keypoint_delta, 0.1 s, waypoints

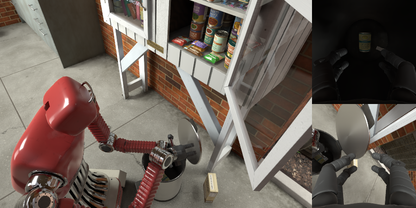R 162 873 542, 59 62 52, 77 -63 -11, 38, tips 18 -27 146, 18 27 146, -18 27 146, -18 -27 146. L 59 1273 660, 8 100 -1, -77 6 -63, 81, tips 19 48 147, 18 -48 147, -18 -48 147, -18 48 146. Camera 1522, 0 71 71, 100 -1 0

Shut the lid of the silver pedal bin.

R507493544504497499496502500t500500500i500500500m500500500r500501500 L489404501517504496523490500t500500500i500499500m500500500r500500500
